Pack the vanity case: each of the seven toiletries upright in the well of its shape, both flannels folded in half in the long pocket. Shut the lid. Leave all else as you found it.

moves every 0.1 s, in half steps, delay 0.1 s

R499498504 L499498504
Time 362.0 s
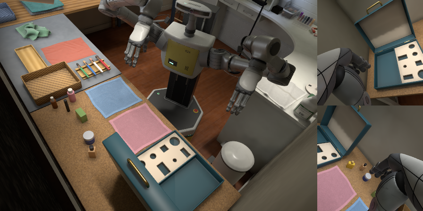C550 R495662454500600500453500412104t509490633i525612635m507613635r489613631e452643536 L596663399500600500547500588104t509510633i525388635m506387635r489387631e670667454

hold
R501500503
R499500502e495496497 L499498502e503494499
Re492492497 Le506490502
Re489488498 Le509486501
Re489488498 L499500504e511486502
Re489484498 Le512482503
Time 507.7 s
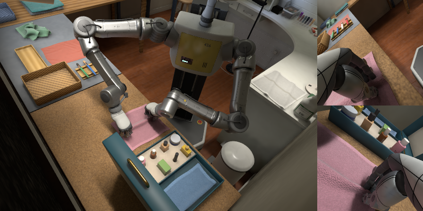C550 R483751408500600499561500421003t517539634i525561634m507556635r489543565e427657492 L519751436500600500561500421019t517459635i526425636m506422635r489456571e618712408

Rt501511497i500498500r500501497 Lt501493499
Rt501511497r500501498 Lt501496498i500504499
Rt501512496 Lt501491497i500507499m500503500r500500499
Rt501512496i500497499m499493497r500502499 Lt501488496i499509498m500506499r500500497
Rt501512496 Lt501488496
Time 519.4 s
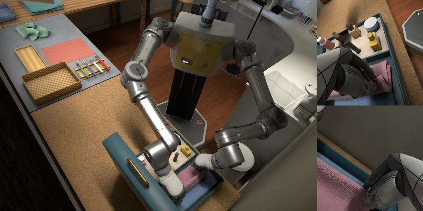C550 R543736323510599488563484424002t517540634i525560634m507556636r489547560e491666428 L578736353525596486582472451002t519448633i526430635m507429634r489454560e651691400

R517526485492502495500t501512496 L515526484490500486500t500493497
R514524485492502495500t501512496 L514524483490500486500t500493497i498507499
R515520488492500495500t501512496 L512522486492500487500t500493497
R508512496t501511496 L507512493t500493497
Rt501511496 L502502501498500496500t500492497i499506498m500502500
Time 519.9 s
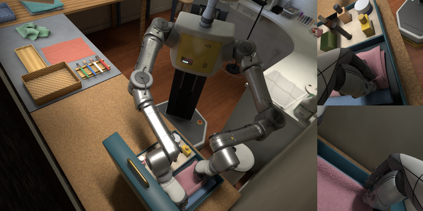C550 R547743318515597482562476425002t517540634i525560634m507556636r489547560e498676427 L582743348535591479578459454003t519449633i526431636m507429634r489454560e649692399

Rt501511496 Lt500492497
Rt501512496 L498498503t500492497
R498496506t501512497 Lt500492497m500502499
Rt501512497 Lt500492497
R500496507t501512496 Lt500492497
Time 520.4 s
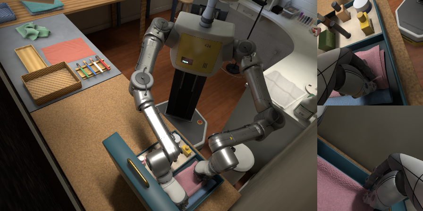C550 R547743318515597481562476425002t517540634i525560634m507556636r489547560e499677427 L583743347536591479578458454002t519449633i526431635m507430634r489454560e649692399

R499494509t501511496 L499498502t500492497
R499494509t501511496 Lt500492497
Rt501511496 Lt500492497
Rt501511496 Lt500492497
Rt501511496 Lt500492497
Rt501510497i499498499m500494497r500500501 Lt500495498r500500501
Rt500502499i500503501m500502499r500498504 Lt498505500i499503499m500501500r500501505
Rt499493500i500509501m500511499r500497507 Lt497517501i500499500m500500501r500501506
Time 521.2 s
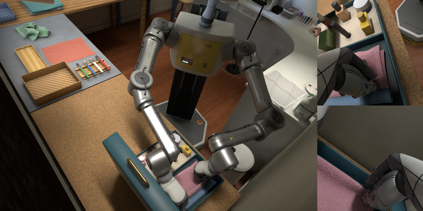C550 R547742318515597481562476425002t517540634i525560634m507556636r489547560e498676427 L582743347536591479578458454002t519449633i526431635m507430634r489454560e648692399

Rt498490501i501510501m500514500r500499506 Lt497519501i500498500r500503508
Rt498490501m500512500r500499506 Lt497516500r500502507
Rt499495500m500505500r500499505 Lt499507500
hold
hold
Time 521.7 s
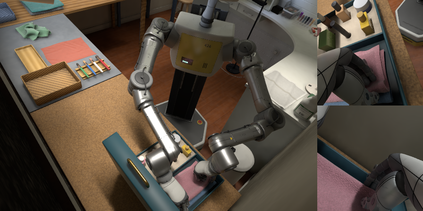C550 R547742318515597481562476425024t515531635i526570635m507571635r489544569e498676427 L582743347536591479578458454023t515469634i526430635m507429635r489457570e648692399

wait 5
L499496504
hold
hold
L499498502
R500490507t500498500i500502500m500502500 L498492503
R495462511t499495500i500505500m500505500 L495464508
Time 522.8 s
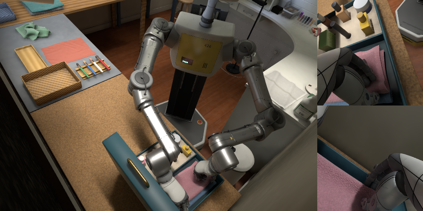C550 R547742318515597481562476425025t515530634i526571636m507571635r489543572e498676427 L583743348536591479578458454024t515470634i526430635m507430635r489457571e649692399

R488430518t499492500i500508500m500508500e463450505 L490430512
R476408532t498490500i500510500m500510500e442420512 L478404512499498502500
R462410547500502500500t498489500i500511500m500511500 L465394506499494504500
R445430562500508500500t498489500i500511500m500511500 L449400493501486510500
R430454574498514499500t498489500i500511500m500511500 L437410483499478516500e452456485
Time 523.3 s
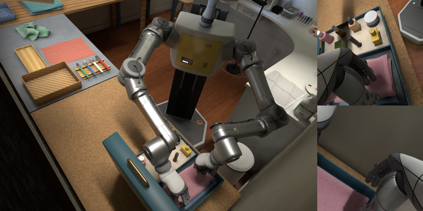C550 R544729322515597481562476425044t514521634i526581636m507581635r489543572e486660430 L580729349535591478579459455024t515470634i526430635m507430635r489457571e647684397

R430474578501514498500e417434551 L437424480500476519500e457462489
R440482578501512498500 L444434480497476519500
R440490578501514498500 L447442479497476519500
R431486579501518498500 L443438477497472522500
R425482585501522498500 L444436480498470525500
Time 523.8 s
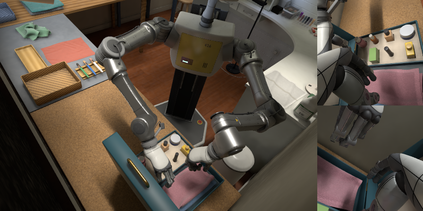C550 R528719339512597478553475419069t512508634i526594636m507594635r489543572e462649444 L565709344525595484591471471024t515470634i526430635m507430635r489457571e638675395

R422480585501522498500 L444434480497470527500
R422480585501522498500 L445436481496470524500
R421482584500524500500 L447438479498468525500
R421482584500524500500e440498588 L445440481497468527500
R419480583500524500500e451488585 L448442480497468527500
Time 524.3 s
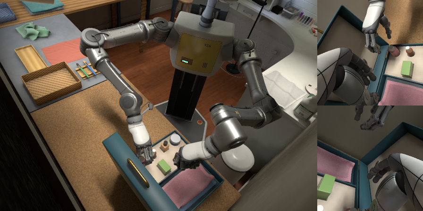C550 R506714362509597476534474410069t512508634i526594636m507594635r489543572e440654466 L547691338507599487600493500024t515470634i526430635m507430635r489457571e631670394

R422478583502524501500 L448440480495470526500
R421480584502524501500 L448440480495470526500
R419480583502522501500 L447438479495468526500
R419480583500522500500 L444438480498468525500
R420480582500520500500 L442436479498468525500
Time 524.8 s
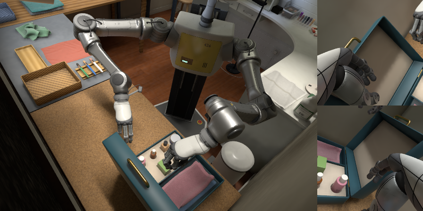C550 R486709383504596474515474405070t512508634i526594636m507594635r489543572e428651491 L533676332489598485595515527024t515470634i526430635m507430635r489457571e624667394

R419486583502518501500 L439432479495468526500
R425494578502516501500 L436428477495468526500
R438508565502512501500 L430428476495470526500
R457518544502508501500 L428436472496474521500
R479514522 L433460471496480517500
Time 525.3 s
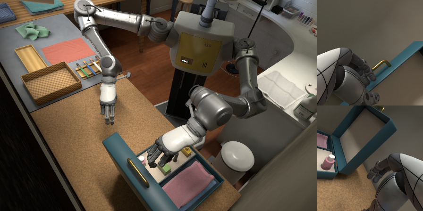C550 R467707402500596473501473404070t512508634i526594636m507594635r489543572e424646517 L515658326473594479579534551024t515470634i526430635m507430635r489457571e611661396

L450484477496486509500
L477496487
hold
R505496503500500500500
L504500505499500502500
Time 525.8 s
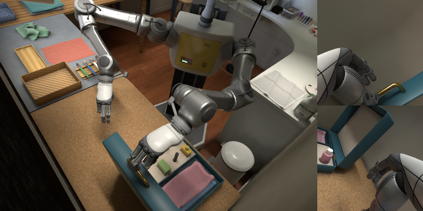C550 R464709405499597474499474403070t512508634i526594636m507594635r489543572e424646519 L504653321469592475571540558024t515470634i526430635m507430635r489457571e598655400

L502500504
hold
hold
hold
R506498499 L506496502
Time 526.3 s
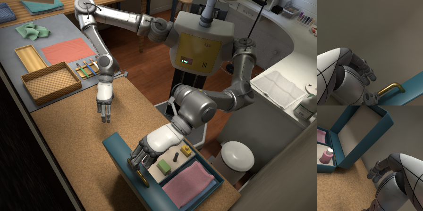C550 R464709405500597474499474403070t512508634i526594636m507594635r489543572e424646520 L504653321468591474570541558024t515470634i526430635m507430635r489457571e599656400

R507498497e500496488 L508496503
hold
hold
R502498501 L503498502
R502498501
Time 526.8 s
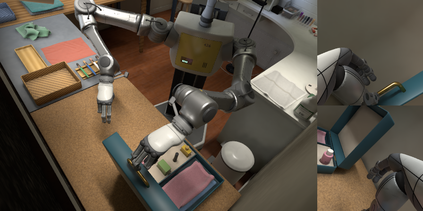C550 R464709405500597474499474403070t512508634i526594636m507594635r489543572e424645519 L504653321468591474570541558024t515470634i526430635m507430635r489457571e599656400

L502504501t500498500
L495522497t501494499i500502500m500502500r500500499
L489538491t500499500i500499500m500499500r500499500
L485544490i500501500m500501500r500499500
L488536492498500499500r500500501
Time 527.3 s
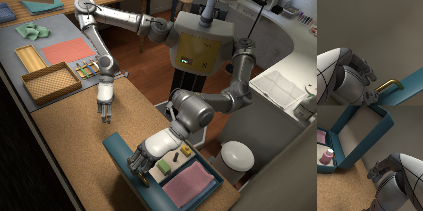C550 R464709405500597474499474403070t512508634i526594636m507594635r489543572e424645519 L502658319468591474570541558021t516466634i526430635m507430635r489456571e597658400

L497520498
hold
hold
hold
hold
